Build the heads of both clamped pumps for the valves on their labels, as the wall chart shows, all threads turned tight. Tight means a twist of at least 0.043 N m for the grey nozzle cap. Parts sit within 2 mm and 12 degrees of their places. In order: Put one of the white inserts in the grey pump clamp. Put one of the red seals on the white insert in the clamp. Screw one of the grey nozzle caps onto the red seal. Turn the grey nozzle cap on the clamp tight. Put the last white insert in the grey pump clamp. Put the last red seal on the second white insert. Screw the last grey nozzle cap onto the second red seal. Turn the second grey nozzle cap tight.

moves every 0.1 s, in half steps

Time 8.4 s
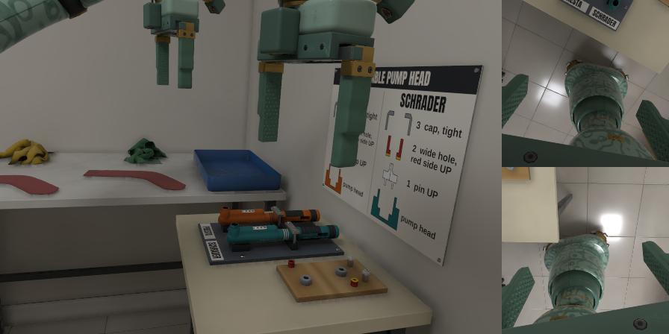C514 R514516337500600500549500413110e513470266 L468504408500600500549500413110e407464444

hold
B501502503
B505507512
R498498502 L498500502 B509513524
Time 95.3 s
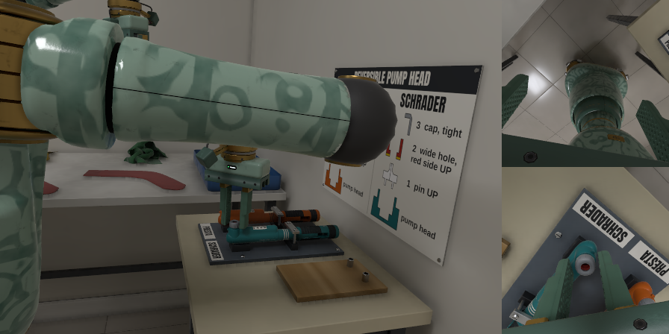C514 R497568411500600500408500539027e527508346 L430504462500600500576500435110e361463474

R500498498500396500500
R500498498500396500500
R500498500500396500500
R500498500500396500500
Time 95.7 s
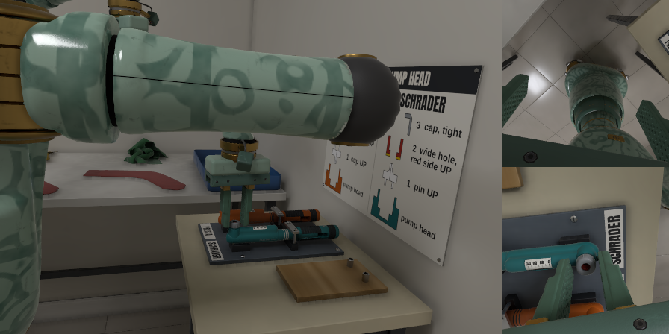C514 R497568411500600500411500454027e527503346 L430504462500600500576500435110e361463474

R498498498500394500500
R498500498500394500500
R500500500500396500500
R500498500500396500500
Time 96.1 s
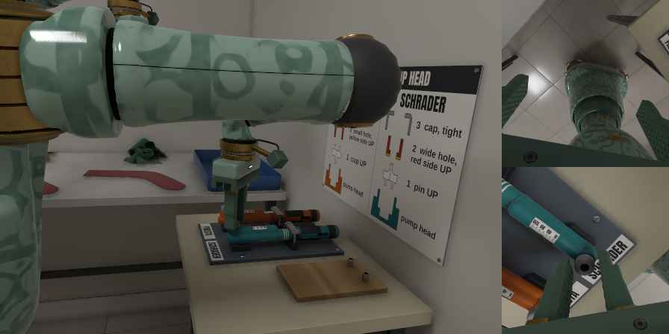C514 R497568411500600500471500404027e527498347 L430504462500600500576500435110e361463474

R500498500502396500500
R500498498502394500500
R500498498500396498500
R498498500500400498500
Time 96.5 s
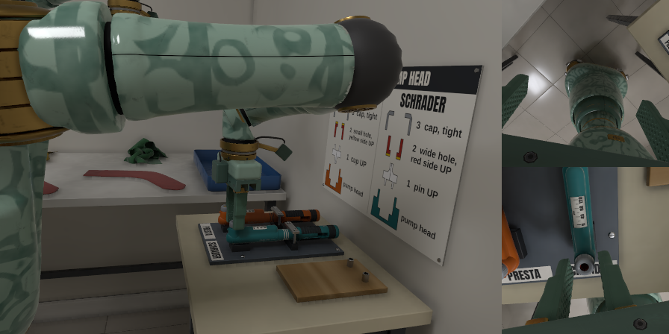C514 R497568411500600500547500412027e527494347 L430504462500600500576500435110e361463474

R498500500500418500500
R500500500500442500500
R500498498500470500500
R498498498500490500500
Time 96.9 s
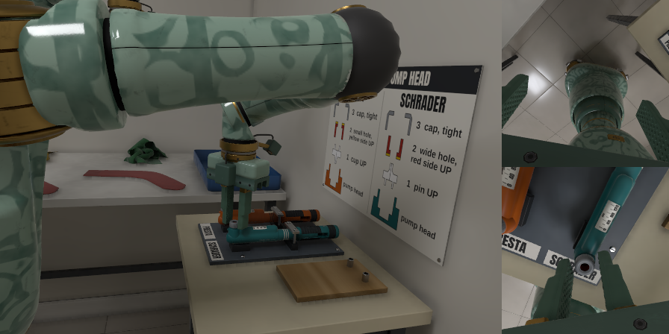C514 R497568411500600500581500442027e526492348 L430504462500600500576500435110e361463474

hold
R500498500
R500498500500500500488
hold
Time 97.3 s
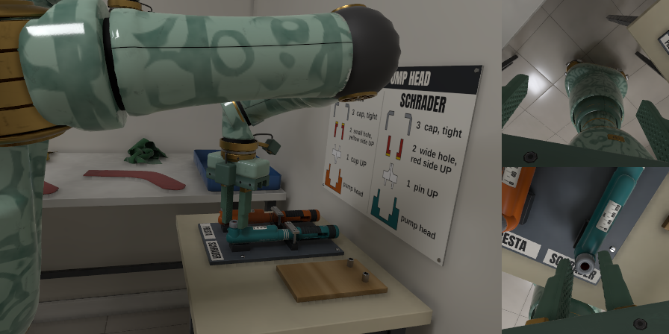C514 R497568411500600500582500442022e526492348 L430504462500600500576500435110e361463474

hold
hold
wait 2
R500500500500522500500
R500500500500546500500
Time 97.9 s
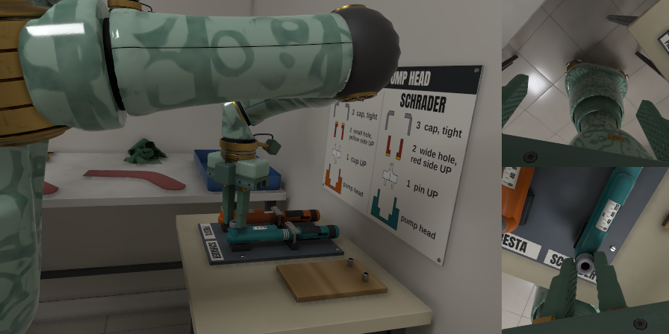C514 R497568411500600500580500441019e526492348 L430504462500600500576500435110e361463474

R500500498500572500500
R500500498500592500500
R500500498500602500500
R500500498500604500500
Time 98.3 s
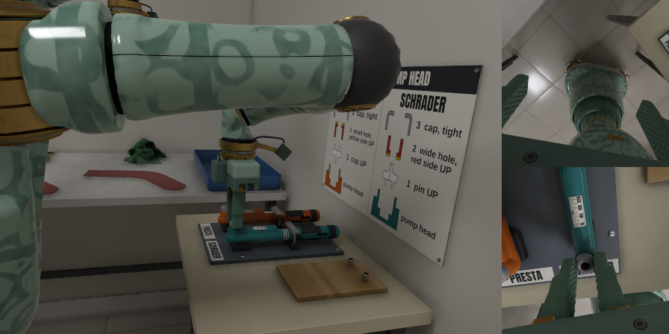C514 R497568411500600500525500403019e527495347 L430504462500600500576500435110e361464474

R500500498500606502500
R500500498500604502500
R500500498500606500500
R500500498500604500500
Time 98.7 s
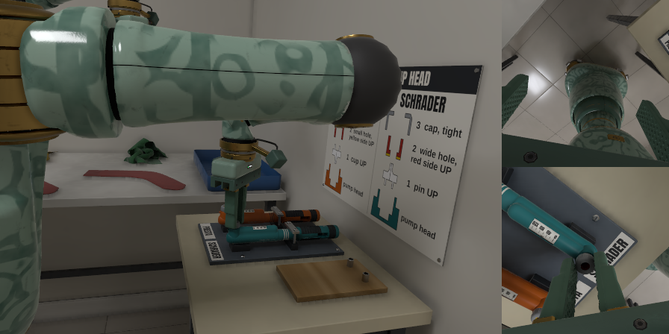C514 R497568411500600500449500414019e527499347 L430504462500600500576500435110e361463474

R500500498500606500500
R500500498500606500500
R500500498500604500500
R500500498500604500500
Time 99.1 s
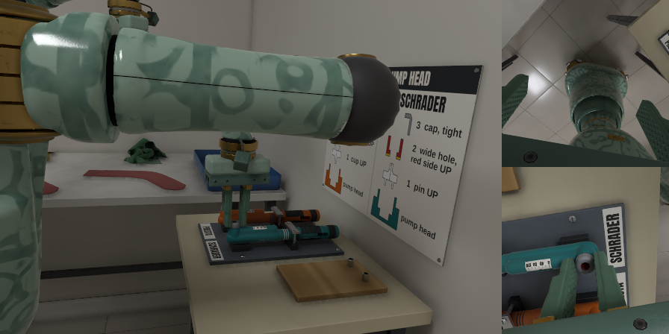C514 R497568411500600500403500476019e527504346 L430504462500600500576500435110e361463474

R500500498500604500500
R500500498500604502500
R500500498500606502500
R500500498500606500500
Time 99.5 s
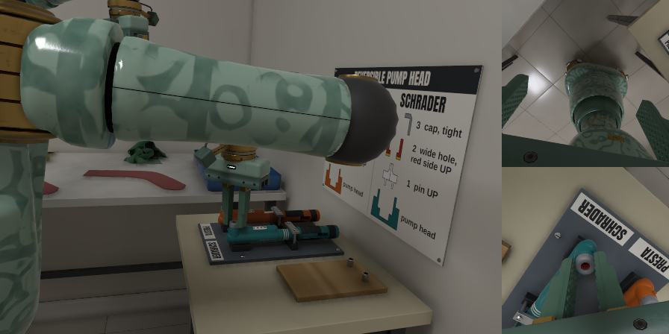C514 R497568411500600500414500552019e527509345 L430504462500600500576500435110e361463474

R500500498500606500500
R500500498500604500500
R500500498498604502500
R500500498500604502500
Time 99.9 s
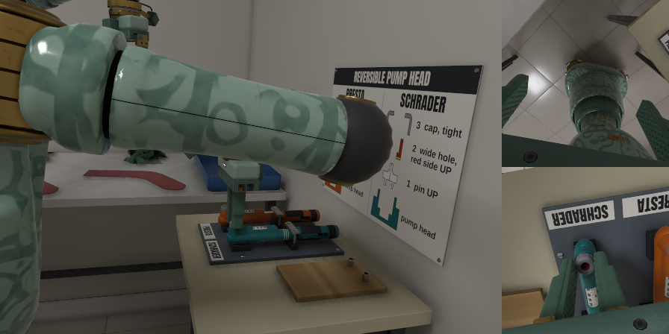C514 R497568411500600500477500597019e527514345 L430504462500600500576500435110e361463474

R500500498500604500500
R500500498500602500500e492532501
R500500498500582500500
R500500498500558500500
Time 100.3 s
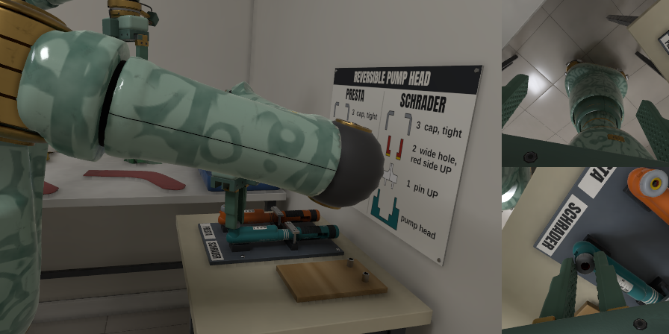C514 R497568411500600500547500588019e525520345 L430504462500600500576500435110e361464474

R500500498500530500500
R500500498500508500510
R500500498500500500508
hold
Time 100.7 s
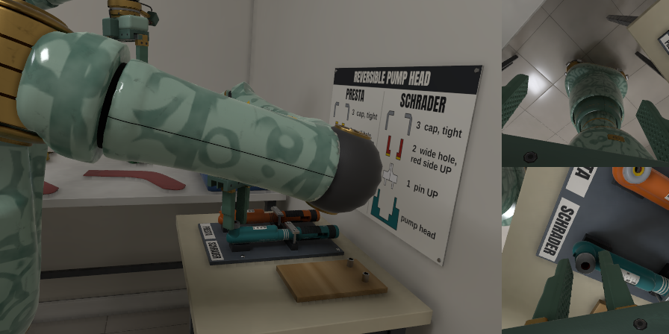C514 R497568411500600500558500581027e525521345 L430504462500600500576500435110e361463474

hold
R500498500500496500500
R500498500500478500500
R500498500500456500500
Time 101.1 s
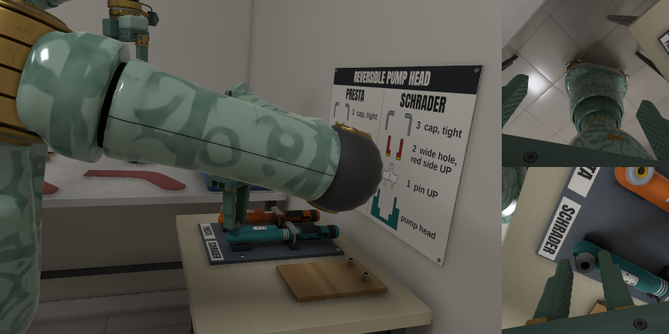C514 R497568411500600500552500585027e525521345 L430504462500600500576500435110e361463474

R500500500500430500500
R498498498500408500500
R498498498500396500500
R500498500500396500500
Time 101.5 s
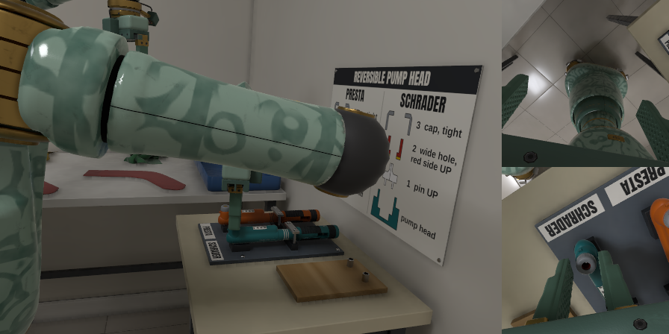C514 R497568411500600500491500600027e526516345 L430504462500600500576500435110e361463474

R500498500500396500500
R500498500500396500500
R500498498500396500500
R498500498502396500500
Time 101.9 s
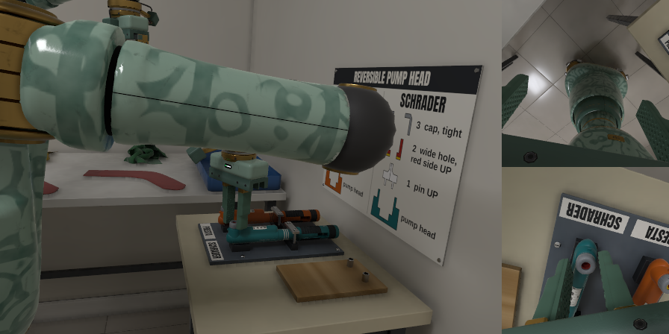C514 R497568411500600499423500564027e527510345 L430504462500600500576500435110e361463474

R498500500502396500500
R500498500500396500500
R500498500500394500500
R500498500500396500500
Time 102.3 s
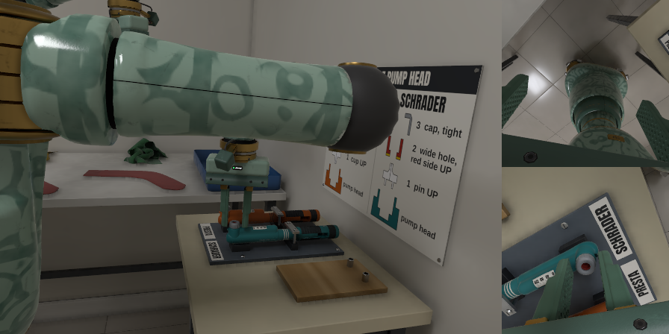C514 R497568411500600500400500491027e527505346 L430504462500600500576500435110e361463474

R500498498500396500500
R500498498502394500500
R498498500502394500500
R498500500500396498500
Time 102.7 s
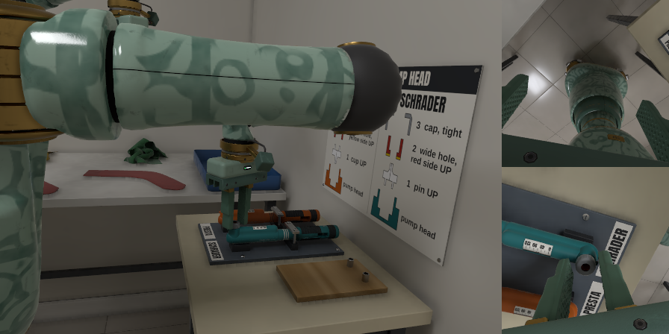C514 R497568411500600500437500422027e527500346 L430504462500600500576500435110e361463474

R500500500500396498500
R500498498500396500500
R500498498500396500500
R498498500500396500500
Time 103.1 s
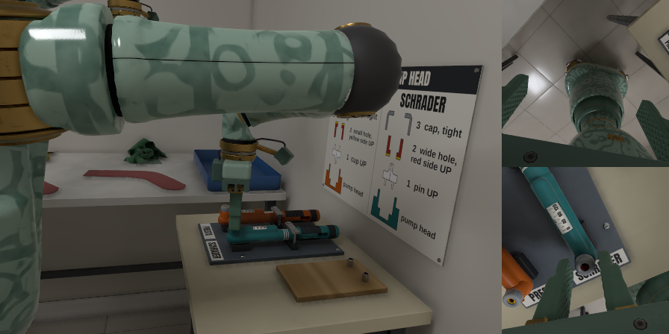C514 R497568411500600500510500400027e527496347 L430504462500600500576500435110e361463474

R498498500500396500500
R500500500500400500500
R500500498500418500500
R500498498500442498500
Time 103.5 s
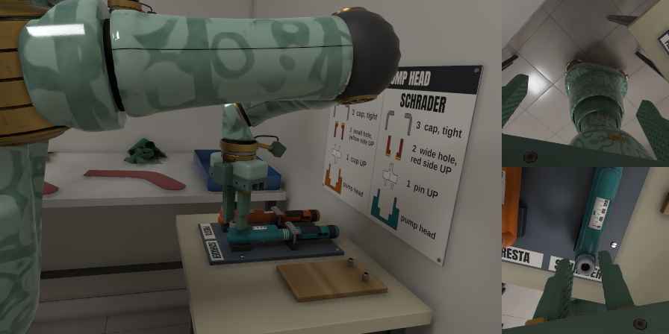C514 R497568411500600500573500431027e526492348 L430504462500600500576500435110e361463474

R498498500500470500500
R498498500500490500500
R500500498
hold
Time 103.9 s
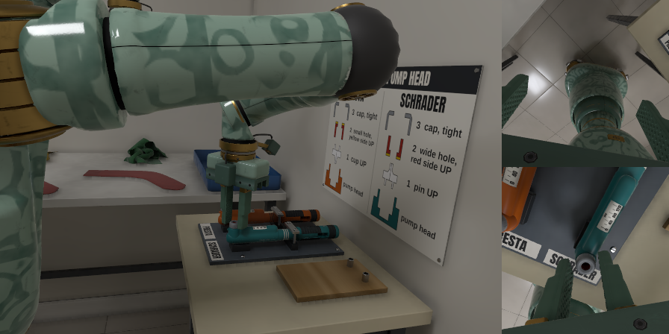C514 R497568411500600500582500442027e526491348 L430504462500600500576500435110e361463474

hold
R500498500500502500488
hold
R500500500500500500500
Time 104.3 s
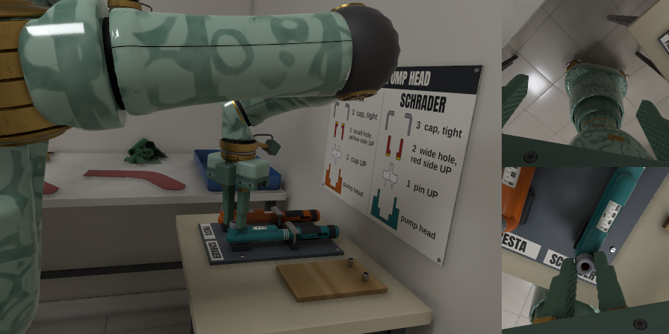C514 R497568411500600500581500442019e526491348 L430504462500600500576500435110e361464474

hold
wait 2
R500500498500520500500
R500500498500542500500
R500500498500568500500
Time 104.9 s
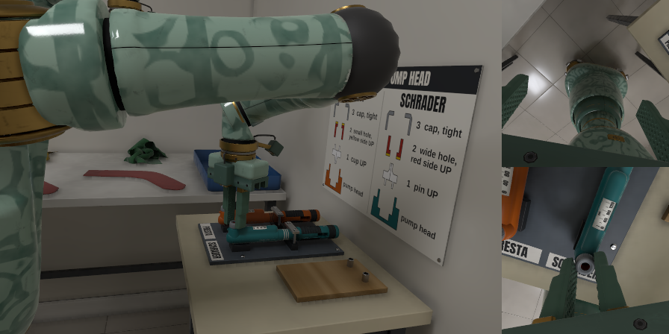C514 R497568411500600500572500430019e526492348 L430504462500600500576500435110e361464474

R500500498500590500500
R500500498500600500500
R500500498500600500500
R500500498500602502500
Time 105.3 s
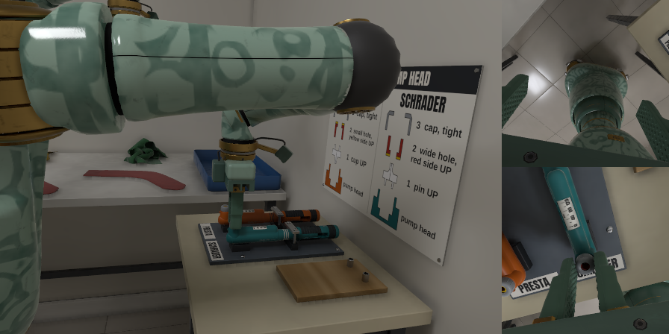C514 R497568411500600500509500400019e527496347 L430504462500600500576500435110e361463474

R500500498500602502500
R500500498500600500500
R500500498500600500500
R500500498500602500500
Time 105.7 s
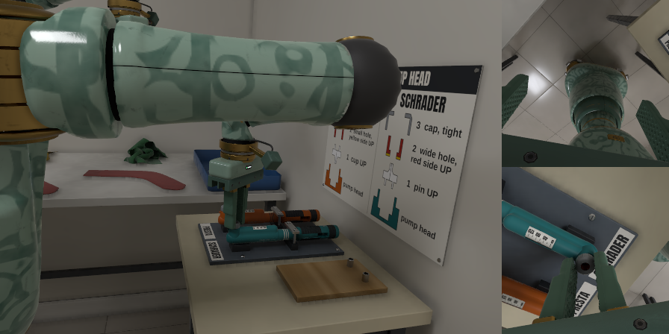C514 R497568411500600500446500416019e527500346 L430504462500600500576500435110e361463474

R500500498500602500500
R500500498500602500500
R500500498500602500500
R500500498500602502500
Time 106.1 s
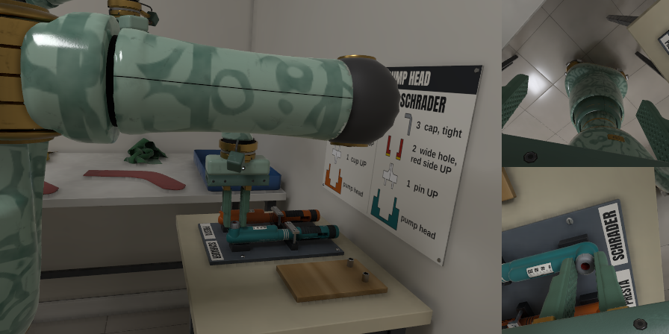C514 R497568411500600500401500487019e527504346 L430504462500600500576500435110e361463474

R500500498500602502500
R500500498500600500500
R500500498500596500500
R500500498500578500500
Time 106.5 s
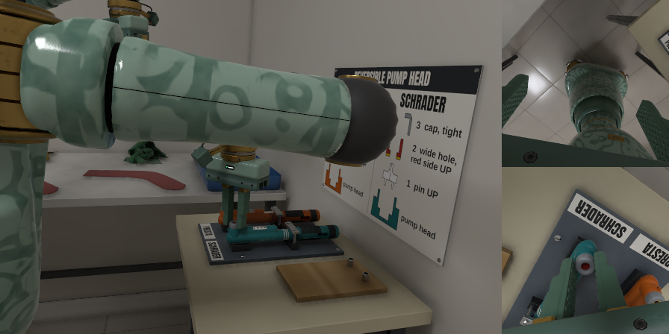C514 R497568411500600500418500558019e527509345 L430504462500600500576500435110e361463474

R500500498500556500500
R502500500500530500500
hold
R502500500500502500500
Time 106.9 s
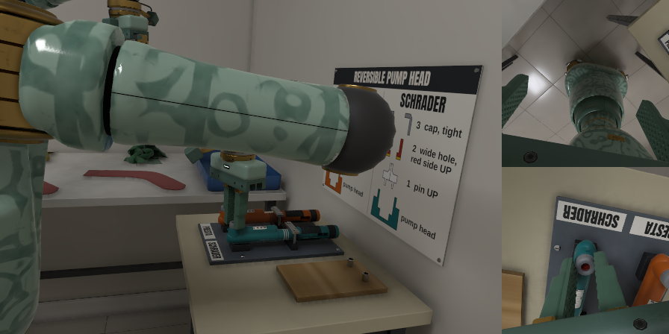C514 R497568411500600500436500577019e527511345 L430504462500600500576500435110e361463474

hold
hold
R502500500500498500510
R502500500500498500509
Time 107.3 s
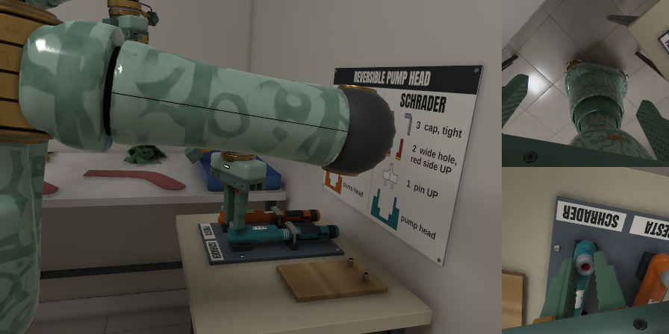C514 R497568411500600500437500577029e527511345 L430504462500600500576500435110e361464474

hold
hold
R498496500
R498494498
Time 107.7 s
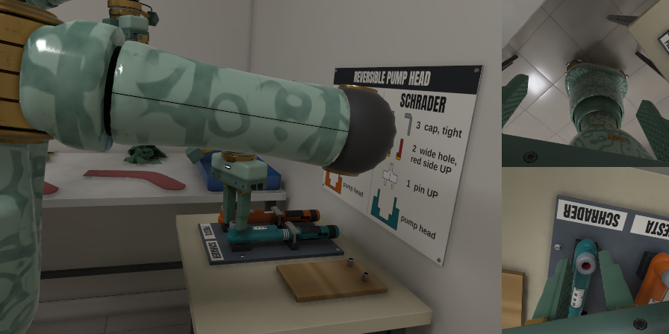C514 R497568411500600500436500577028e527511345 L430504462500600500576500435110e361463474

R498490498
R500484500
R498474498500500500532
R495464497
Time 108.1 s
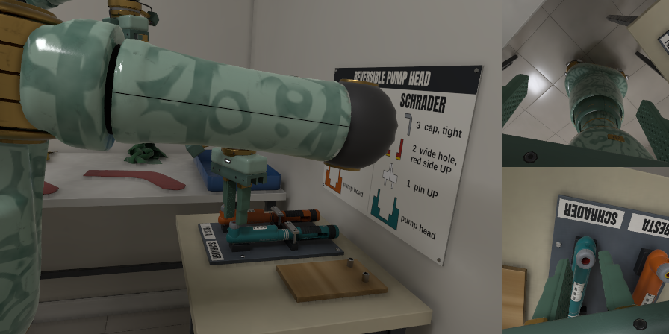C514 R497565411500600500436500577039e527509345 L430504462500600500576500435110e361463474

R491452497
R489442498
R487438496
R487442494
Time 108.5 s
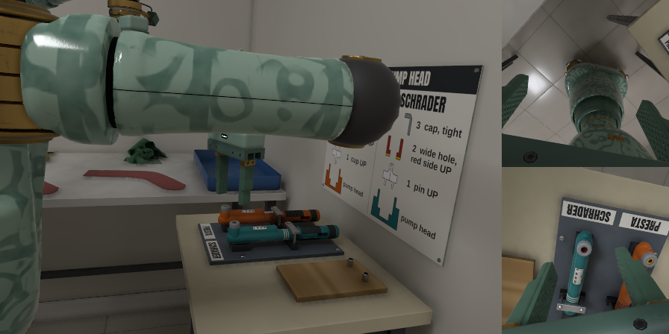C514 R495553410500600500436500577060e527503346 L430504462500600500576500435110e361463474

R489454496
R494468499
R496484499
R498492498
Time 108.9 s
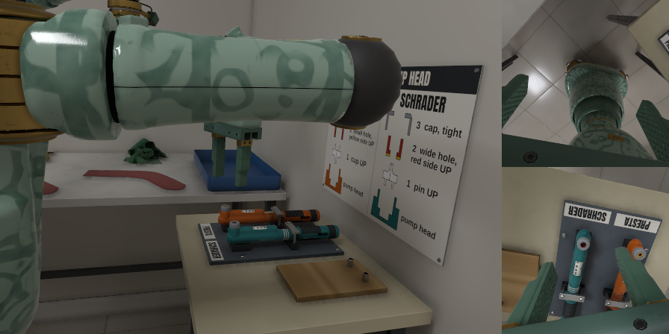C514 R493546410500600500436500577060e527498346 L430504462500600500576500435110e361463474

hold
hold
hold
hold
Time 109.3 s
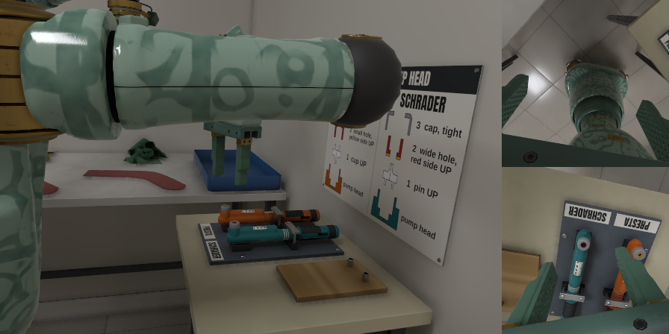C514 R493545410500600500436500577060e527498346 L430504462500600500576500435110e361463474

hold
hold
hold
hold
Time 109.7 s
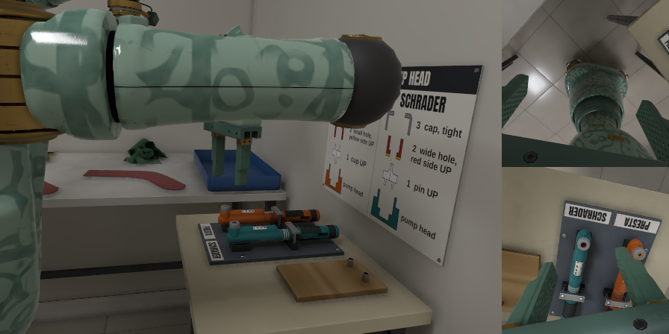C514 R493545410500600500436500577060e527498346 L430504462500600500576500435110e361463474

done
